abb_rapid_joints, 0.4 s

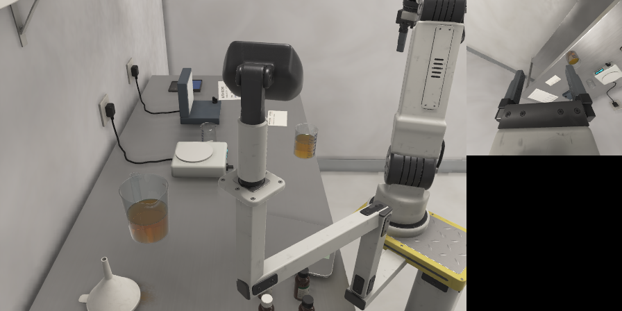R joints 59 12 81 0 87 -59, 335 -375 389, 0 0 -100, 0 100 0, 68. Camera -165 766 754, 62 -58 -54, -69 -73 -1
MoveAbsJ [59.0,11.8,80.7,0.0,87.5,-58.9], vmax, fine, tool0;
g_MoveTo 68.0;

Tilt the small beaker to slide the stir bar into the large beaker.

MoveAbsJ [57.6,11.1,82.4,-0.1,85.5,-57.6], vmax, fine, tool0;
